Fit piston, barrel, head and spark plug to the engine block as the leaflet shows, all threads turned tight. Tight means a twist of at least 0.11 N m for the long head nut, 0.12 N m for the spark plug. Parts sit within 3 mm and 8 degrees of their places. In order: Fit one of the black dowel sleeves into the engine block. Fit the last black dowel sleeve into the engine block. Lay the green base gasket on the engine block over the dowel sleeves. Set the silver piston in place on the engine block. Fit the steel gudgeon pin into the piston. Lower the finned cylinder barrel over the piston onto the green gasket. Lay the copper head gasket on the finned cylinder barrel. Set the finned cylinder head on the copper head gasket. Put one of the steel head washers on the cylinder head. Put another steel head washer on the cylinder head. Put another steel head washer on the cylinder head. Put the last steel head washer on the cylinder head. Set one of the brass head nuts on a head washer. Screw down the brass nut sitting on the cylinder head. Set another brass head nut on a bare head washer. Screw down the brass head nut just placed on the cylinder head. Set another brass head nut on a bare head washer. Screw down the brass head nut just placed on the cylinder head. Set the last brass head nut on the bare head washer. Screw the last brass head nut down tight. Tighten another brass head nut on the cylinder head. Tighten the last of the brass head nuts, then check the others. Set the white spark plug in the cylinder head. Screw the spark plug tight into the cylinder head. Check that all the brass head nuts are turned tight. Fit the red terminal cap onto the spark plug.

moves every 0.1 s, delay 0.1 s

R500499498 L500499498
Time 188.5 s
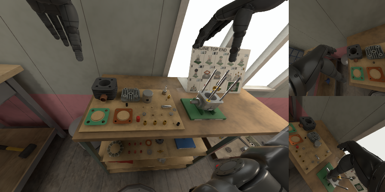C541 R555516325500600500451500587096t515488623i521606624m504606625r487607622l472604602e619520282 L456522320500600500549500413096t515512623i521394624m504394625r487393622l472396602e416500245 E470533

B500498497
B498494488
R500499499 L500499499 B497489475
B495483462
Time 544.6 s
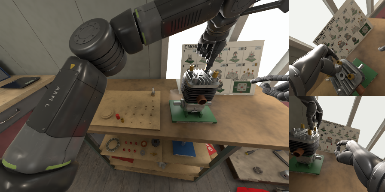C539 R591555306468582547530462587000t533578594i529610621m505540564r490538559l478537555e624519187 L562539341500600500458500409012t515472624i515434625m507457574r490460566l479460559e475511308 E525530

L496498500
L490499503
L485499502
L484499497
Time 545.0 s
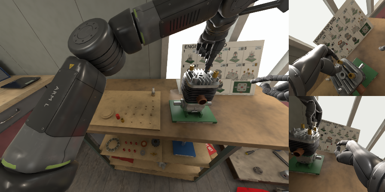C539 R591555306468582547530462587000t533578594i529610621m505540564r490538559l478537555e624519187 L560539341500600501458500409012t515472624i515434625m507457574r490460566l479460559e473511309 E525530

L497499489
L519498483
L530499489
L527499505
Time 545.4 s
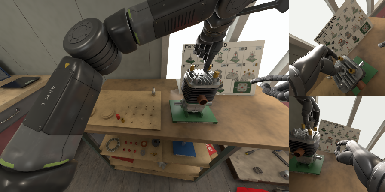C539 R591555306468582547530462587000t533578594i529610621m505540564r490538559l478537555e624519187 L560539338500600501459501409013t515472624i514432626m507457574r490460566l479460559e473510309 E525530

L505499519e509505498
L478499524e484501508
L465499513
L469498494t496499500
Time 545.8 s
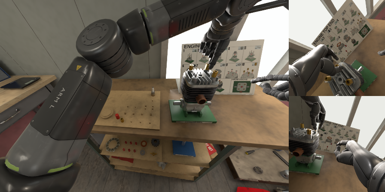C539 R591555306468582547530462587000t533578594i529610621m505540564r490538559l478537555e623519187 L564539343500600500458500409013t519474624i515434625m507457574r490460566l479460559e476511308 E525530

L492499480t496497500
L519499475t499499500
L532500486
L527499505
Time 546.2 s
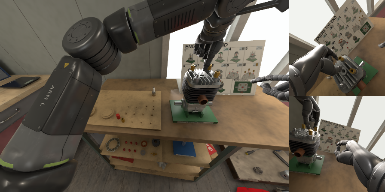C539 R592555306468582547530462587000t533578594i529610621m505540564r490538559l478537555e624519187 L562539338500600501459501409014t515472624i514430626m507457574r490460566l479460559e477510307 E525530

L505499519
L477498524e483501508
L465498512
L469498494
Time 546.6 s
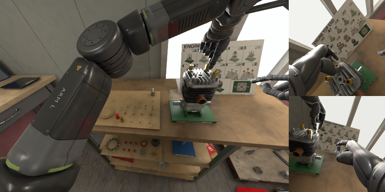C539 R591555306468582547530462587000t533578594i529610621m505540564r490538559l478537555e623519187 L564539343500600500458500409013t519474625i515434625m507457574r490460566l479460559e476511308 E525530

L492499480t497497499
L519499476t499499500
L532500486
L527500505
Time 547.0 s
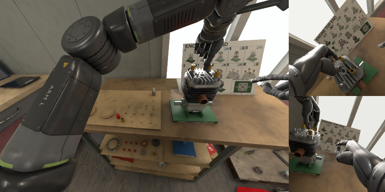C539 R591555305468582547530462587000t533578594i529610621m505540564r490538559l478537555e624519187 L562538338500600501459501409014t515472624i514430626m507457574r490460566l479460559e477510307 E525530

L505499519
L477498524e483500508
L465498512
L469498494
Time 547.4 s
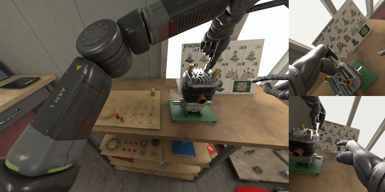C539 R591555306468582547530462587000t533578594i529610621m505540564r490538559l478537555e623518187 L562539343500600500458500409015t520476625i515434625m507457574r490460566l479460559e472511309 E525530

L492499480t497497499
L519499476t500499500
L532500486
L527500505
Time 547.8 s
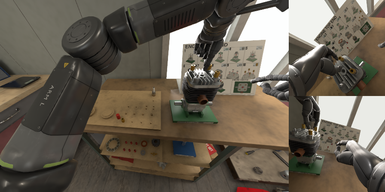C539 R591555306468583547530462587000t533578594i529610621m505540564r490538559l478537555e625519187 L560538338500600501458501409012t515472624i515433626m507457574r490460566l479460559e473510308 E525530

L504499519
L477498524
L469498514e474497510
L481499499
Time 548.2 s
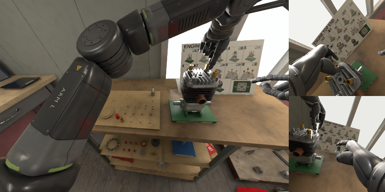C539 R591555306468582547530462587000t533578594i529610621m505540564r490538559l478537555e623519187 L563539343500600500458500409013t519474625i515434625m507457574r490460566l479460559e476512308 E525530

L498499488t496496499
L508499487t499499499
L508499493
hold
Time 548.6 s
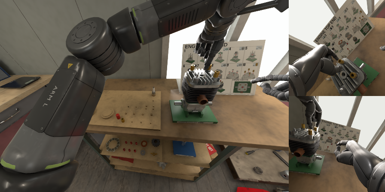C539 R591555306468582547530462587000t533578594i529610621m505540564r490538559l478537555e624519187 L561539341500600500458500409011t514472624i515434625m507457574r490460566l479460559e474510308 E525530

L498499500
hold
hold
hold
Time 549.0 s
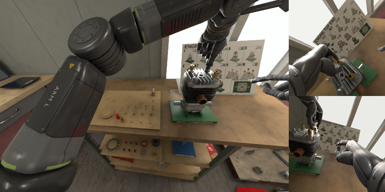C539 R591555306468582547530462587000t533578594i529610621m505540564r490538559l478537555e624519187 L562539341500600500458500409011t514472624i515434625m507457574r490460566l479460559e475510308 E525530

hold
L500499499
hold
hold
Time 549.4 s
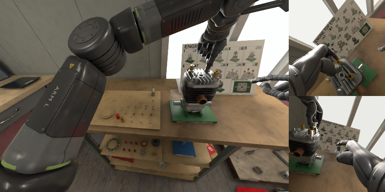C539 R591555306468582547530462587000t533578594i529610621m505540564r490538559l478537555e624519187 L562539341500600500458500409011t514472624i515434625m507457574r490460566l479460559e475510308 E525530

hold
L498488499t501503500i500497500
L494477498500501500500
L480474496500505500500
L464480493501510500500
